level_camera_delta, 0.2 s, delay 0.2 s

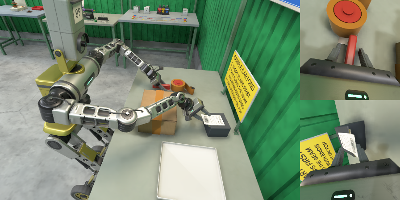R 317 652 665, 80 60 0, -60 80 0, 39. L 130 732 1051, 70 71 -6, -9 0 -100, 55. Base. Camera 753, 2 63 77, 100 -2 0

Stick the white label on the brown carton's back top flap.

R500498500500500500461 B500500500
